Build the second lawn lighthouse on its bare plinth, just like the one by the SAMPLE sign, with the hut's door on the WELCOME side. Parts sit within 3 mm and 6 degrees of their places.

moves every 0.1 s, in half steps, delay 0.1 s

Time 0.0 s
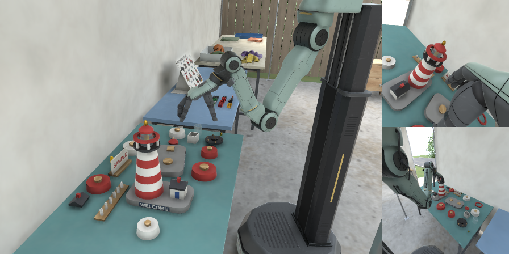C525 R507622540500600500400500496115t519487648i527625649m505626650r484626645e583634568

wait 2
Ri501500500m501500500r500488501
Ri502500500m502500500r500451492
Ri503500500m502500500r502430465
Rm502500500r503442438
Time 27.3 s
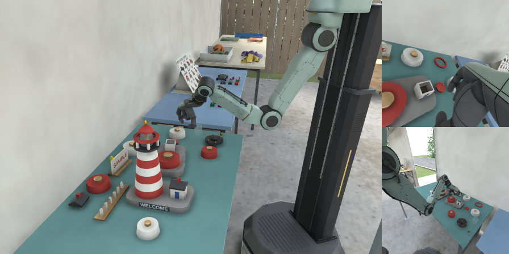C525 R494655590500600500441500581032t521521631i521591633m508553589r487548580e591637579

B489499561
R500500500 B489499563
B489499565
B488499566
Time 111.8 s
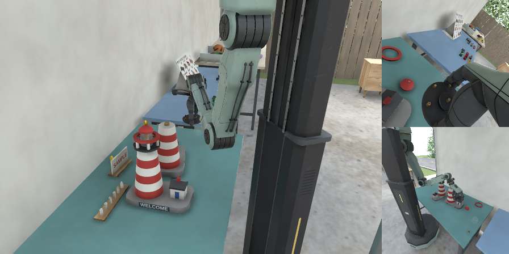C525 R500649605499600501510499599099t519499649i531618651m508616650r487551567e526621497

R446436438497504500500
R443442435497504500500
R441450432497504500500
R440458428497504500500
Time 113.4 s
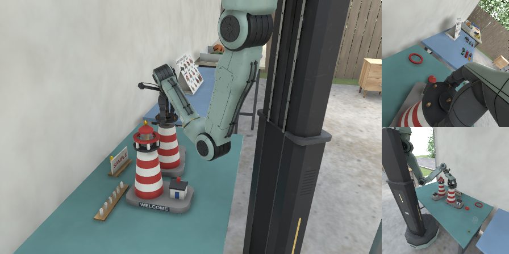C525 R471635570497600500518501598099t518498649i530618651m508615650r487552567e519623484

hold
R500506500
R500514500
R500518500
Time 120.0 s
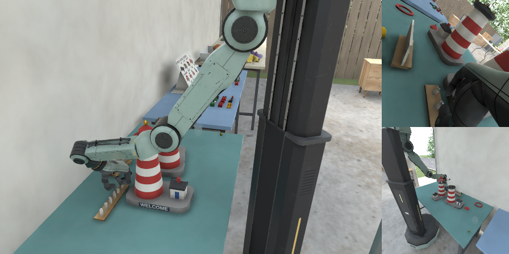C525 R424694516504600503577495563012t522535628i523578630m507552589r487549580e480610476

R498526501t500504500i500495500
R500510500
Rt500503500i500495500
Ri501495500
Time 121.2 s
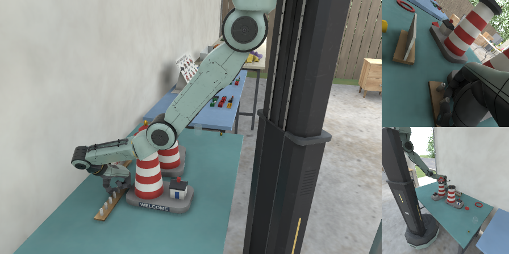C525 R424699516504600503577495563000t522540628i525568630m508552588r487549577e477608476

Ri500496499m500500496r500500497
Rm500500496r500500497
Rm500500496r500501497
Rm500500496r500501497
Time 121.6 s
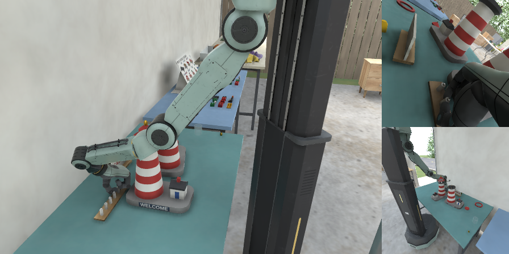C525 R424699516504600503577495563000t522540628i525567631m508552583r487549574e477608476

R500496500
R500488500m500501498r500501498
R500476500
R497460503500496500500
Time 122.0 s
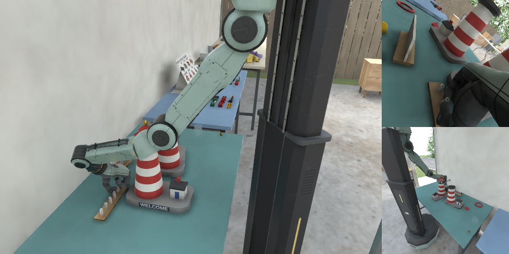C525 R423697516504600503577495563000t522540628i525567631m508553579r487550570e478608476

R491444510500490500500
R484426524500478500500
R483416535500468500500
R492416538500464500500
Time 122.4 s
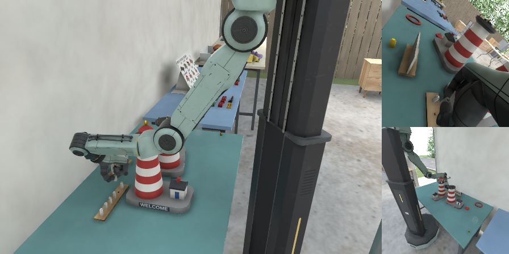C525 R421683520503600503569495572000t522540628i525567631m508553579r487550570e483611476

R506420539502464499500
R522424539503464500500
R532428538503466500500
R540426542502466499500
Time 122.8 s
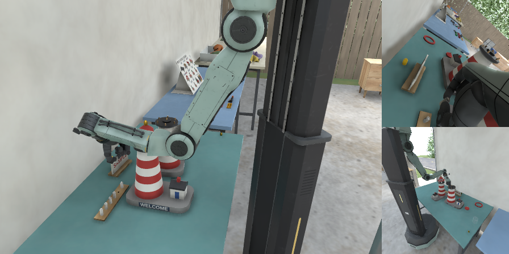C525 R422667527502600504550495587000t522541628i525567631m508553579r487550570e493617475

R545420548502464499500
R543416555502464499500
R538418562502464499500
R538428567502464499500
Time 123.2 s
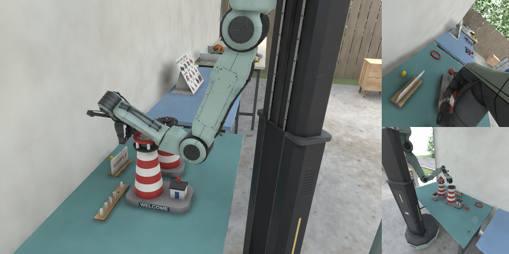C525 R432647539501600505521495598000t522541628i525567631m508553579r487550570e504621476

R540440570503462500500
R546450571501462502500
R553460570500464500500
R559468571502464499500
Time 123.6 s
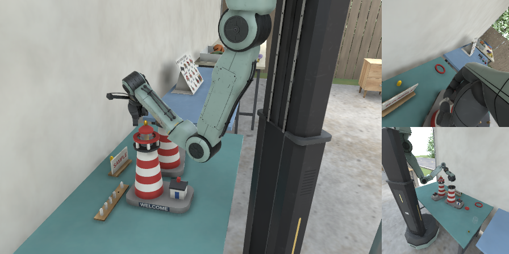C525 R442635555499600505493495600000t522541628i525567631m508553579r487550570e510622480

R563476572503464500500
R566484573501464502500
R565492568501466502500
R552508553503472500500
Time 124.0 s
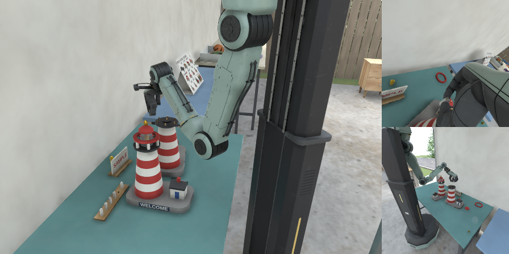C525 R454630569498600505468495595000t522541628i525567631m508553579r487550570e517622485

R538522536503480500500
R520518517
hold
hold
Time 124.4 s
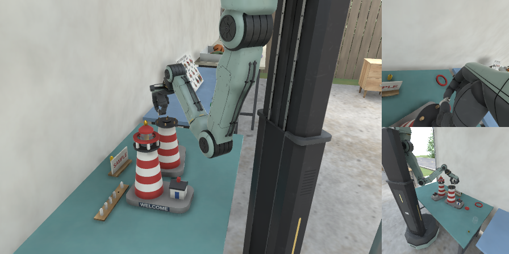C525 R463633577497600505454494589000t522541628i525567631m508553579r487550570e521623487

hold
hold
R499506498
R499514498500498500500
R500518497
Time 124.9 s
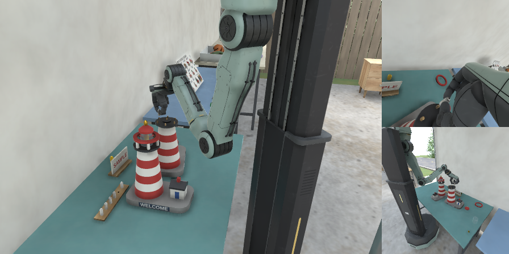C525 R463633577497600506454493589000t522541628i525567631m508553579r487550570e521623487

R500516500
R500510500
hold
hold
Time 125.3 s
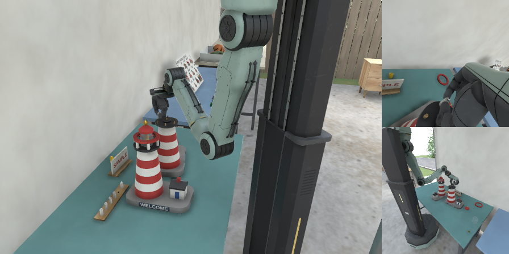C525 R463637577497600506454494588000t522541628i525567631m508553579r487550570e522623485

hold
R500504500
R500508500t500503499m500500499
Rt500501500i500499500m500500499
R500500500t500499500i500501500m500500501
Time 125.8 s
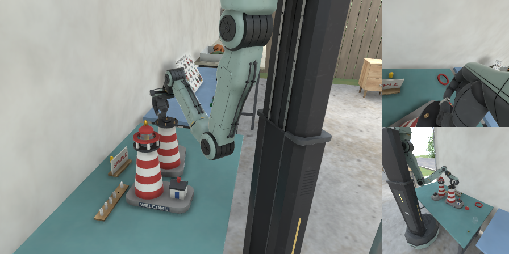C525 R463638577497600506454493588000t522540628i525567631m508553578r487550570e522623485

Rm500500501
Rt500499500
Rt500499500i500501500
Rt500497500i499503500
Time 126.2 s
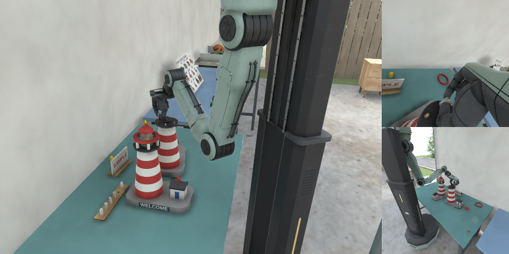C525 R463638577497600506454493588003t522539628i525568631m508553579r487550570e522623485

Rt501493500i499509500m500500503r500499503
Rt500494500i499509499m500499506r500499506
Rt500497500m500500507r500499507
R500496500t500501500i500502500m500500506r500499506
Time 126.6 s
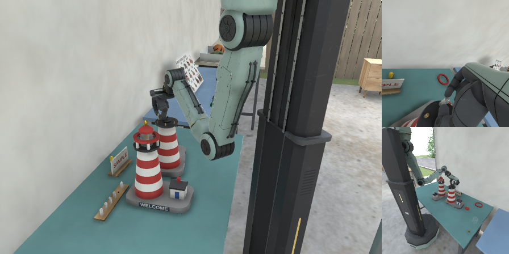C525 R463638577497600506454493588012t522533628i524576631m508553582r487549573e522623485

R500476500m499500505r500499504
R497456497502502499500
R485458482
R466470463500504500500
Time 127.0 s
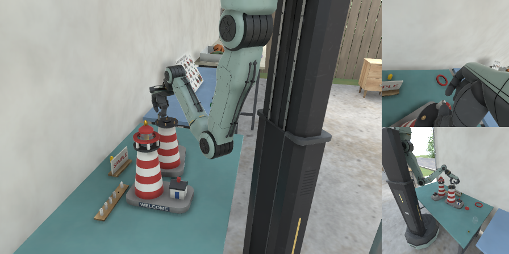C525 R462633577497600506454493589012t522534628i524578631m508552589r487548579e521623487

R448486444500506500500
R437500430499508498500
R433514426499508498500
R433522426498506501500
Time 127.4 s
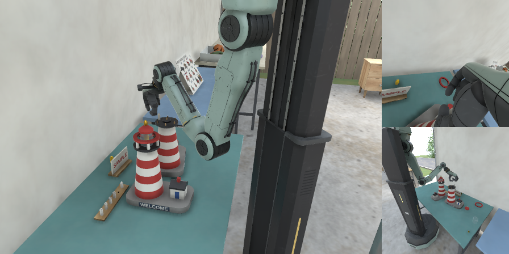C525 R454629568497600507457493590012t522534628i524578631m507552589r487548579e518623484

R435534429498504501500
R439542433500504500500
R442552434500504500500
R446558435497504500500
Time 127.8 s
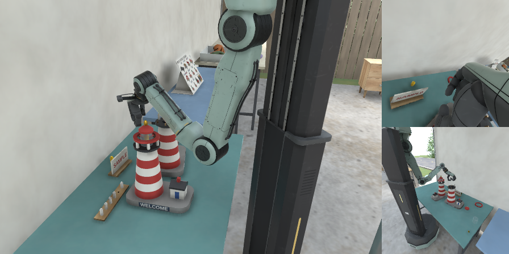C525 R439635552498600506462493592012t522534628i524578631m507552589r487548579e516623478

R449562439497504500500
R450564440498504501500
R453564438498506501500
R458564434
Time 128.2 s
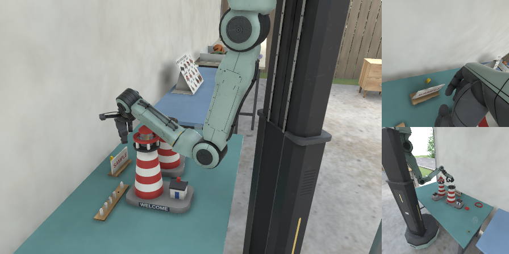C525 R426650536499600506466494594012t522534628i524578631m507552589r487548579e515624474

R466566434
R477574435
R491580440498496501500
R504584445498492501500
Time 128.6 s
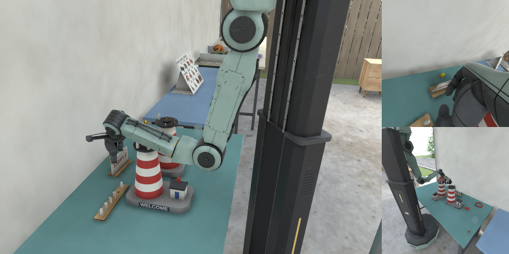C525 R418665521499600506467494594012t522534628i524578631m507552589r487548579e515624470

R512586451498490501500
R514586457498488501500
R513574471
R508556485498496501500
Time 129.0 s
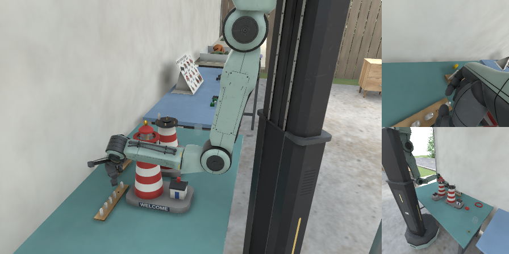C525 R420684510499600505461495592012t522534628i524578631m507552589r487548579e521625467

R503530495
R502510499
hold
hold
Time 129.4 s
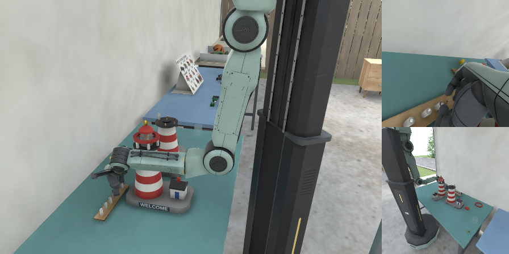C525 R421692508498600505459495591012t522534628i524578631m507552589r487548579e523625467

R500520503500498500500
R500538503t500501500i500498500
R500530503t500504500i500495500
R500514500
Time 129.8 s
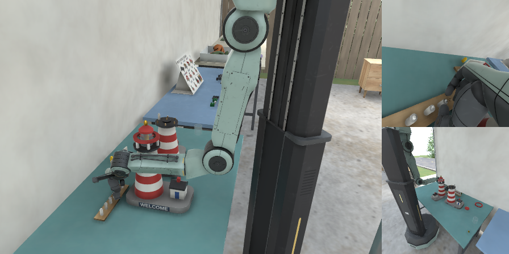C525 R421697509498600504458495591011t522535628i524577631m507552589r487548579e522625467

R502506499t500504500i501495500
Ri501495500
Ri501495500
Rt499502500i500495500
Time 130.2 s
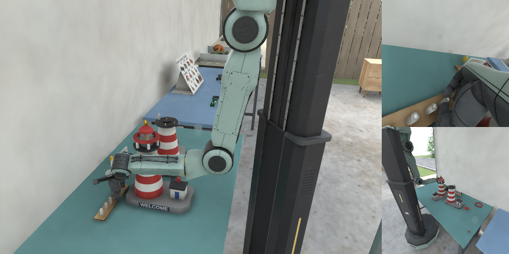C525 R421698509498600505459495591004t523539628i525571631m507552589r487548579e522625467

Rt500503500i500495500
Rt500500501i500498500
R500500500t500501499i500498498m500500499
Rt501503498i501497497m501500496r500500497
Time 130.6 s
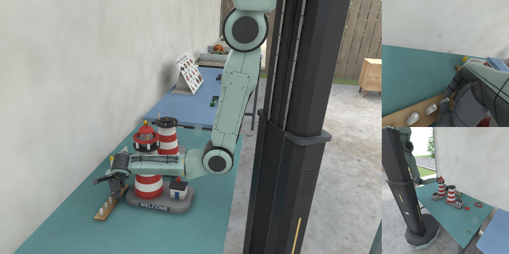C525 R421698509498600505459495591001t522540629i524568631m507552589r487548579e522625467

Rr500500496
Rt501504499i501496499m500500496
Rt500504499m500500496r500500497
Rm500500496r500500497
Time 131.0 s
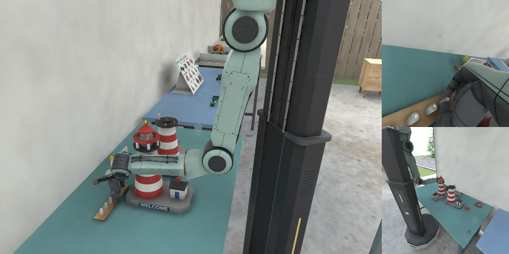C525 R421698509498600505459495591000t523540628i525567630m508552584r487548575e522625467

Rm500500496r500500497
Rm500500497r500501497
R500498500
R500490500m500501498r500501498
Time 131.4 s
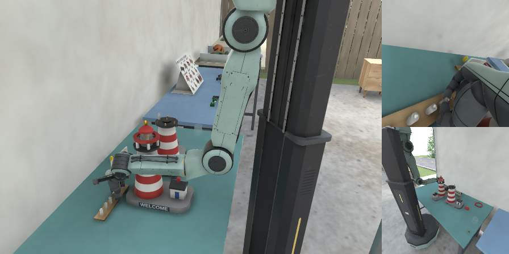C525 R421698509498600505459495591000t522541629i525567631m508552580r487549571e522625467

R500480500
R500466503r500502498
R496450508500502500500
R488428520500506500500
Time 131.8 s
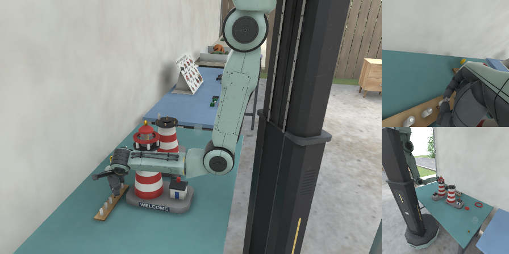C525 R421692509498600504459495591000t522541629i525567631m508553578r487551569e523625467

R483410535502508499500
R485404544502508499500
R490406550500508500500
R502408558500506500500
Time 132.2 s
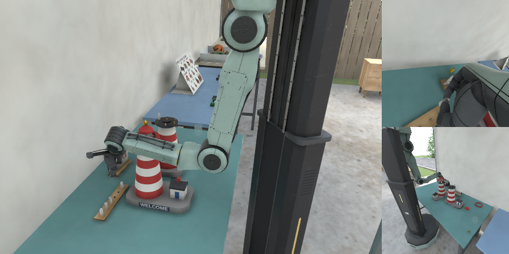C525 R418673517498600505464495593000t522541629i525567631m508553578r487551569e519625469

R514412564502504499500
R529422567
R544430568
R554436567
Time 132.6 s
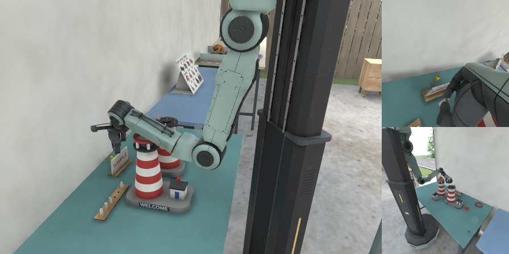C525 R422654531498600505466495594000t522541629i525567631m508553578r487551569e515624472

R561440567502498499500
R565444566502494499500
R568444563502494499500
R568444563502496499500
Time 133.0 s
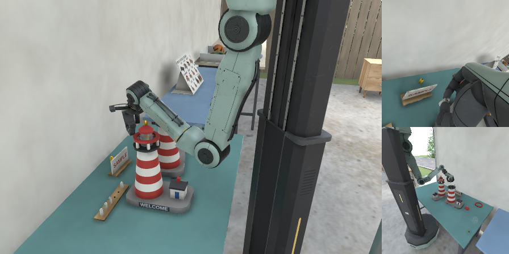C525 R436641546498600506463494593000t522541629i525567631m508553578r487551569e517624475

R568444563500496500500
R569448565500494500500
R571454566502494499500
R572462570502494499500
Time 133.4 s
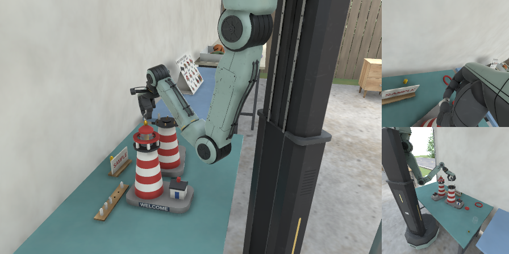C525 R452629560497600505459494591000t522541629i525567631m508553578r487551569e519624480

R573474575502494499500
R572494578502494499500
R566516573500494500500
R545534554500496500500
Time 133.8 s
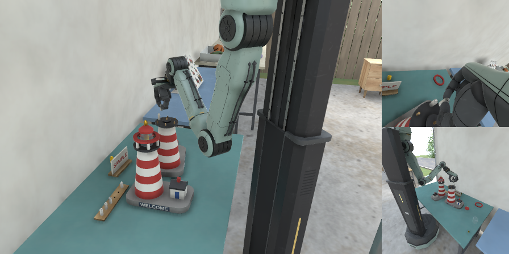C525 R468626577497600506455494589000t522541629i525567631m508553578r487551569e520622488

R523542528
R508530509
hold
hold
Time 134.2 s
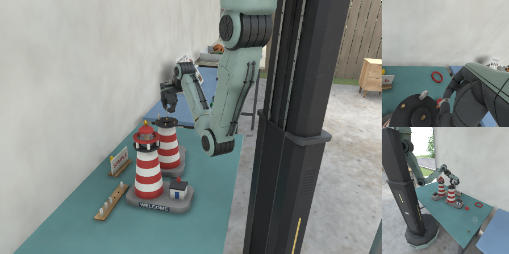C525 R473632583497600505454494588000t522541629i525567631m508553578r487551569e523622489

hold
R502508499503500500500
R500516497
R499518496t502504498
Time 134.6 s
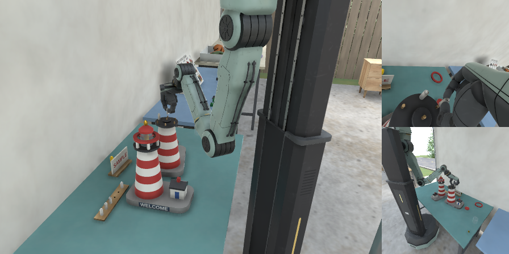C525 R473634582497600507454493588000t522541629i525567631m508553578r487551569e524623488

R500516497
R500510500
R501504502
hold
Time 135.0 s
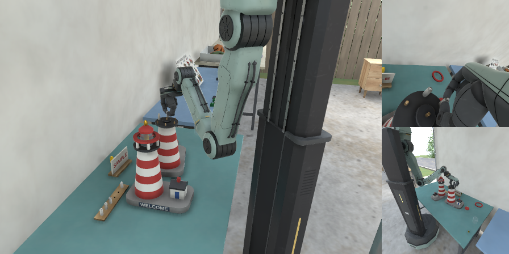C525 R472636582497600507454493588000t523541628i525567631m508553578r487551569e525623486

hold
R500504500
R500508500t500503499i500498499
Rt500501500i500499500
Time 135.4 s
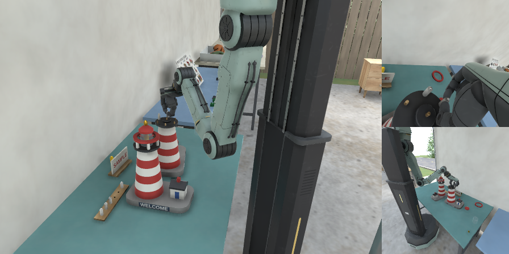C525 R473637582497600507454493588000t523541628i525567631m508553578r487551569e525623486

Rt500499500i500501500
hold
Rt500499500
Rt500499500i500501500
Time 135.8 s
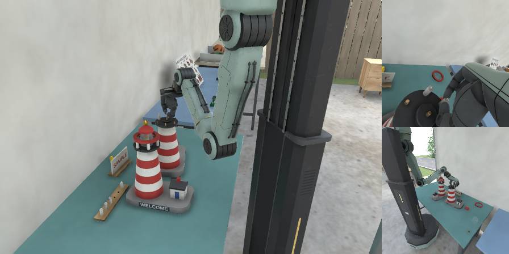C525 R473637582497600507454493588003t523539629i525568631m508553578r487551569e525623486

Rt501497500i500503500
Rt500493500i499509500m500499503r500499503
Ri499509499m500499507r500499506
Rt499497500m500499508r500498508
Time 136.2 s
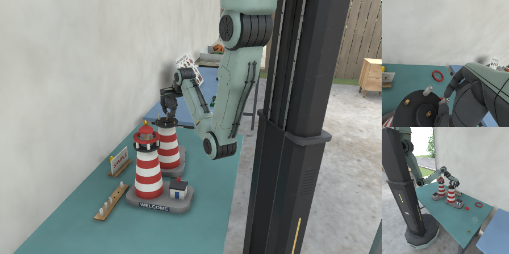C525 R473637582497600507454493588010t523534628i524574631m508553580r487551571e525623486

R500496500t499501500i499502500m500500507r500499506
R500476500r500499504
R496456495m500501503r500499503
R482454481500502500500
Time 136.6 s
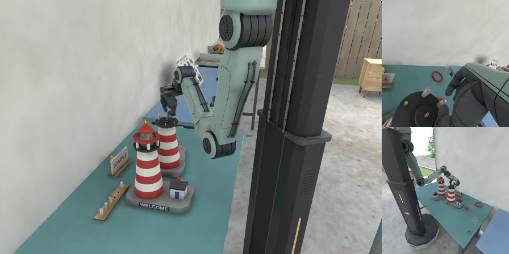C525 R472634582497600507454493588012t522534629i523578631m508552588r487549578e524623486

R464466463
R444480442500502500500
R431492430
R427504425497502500500
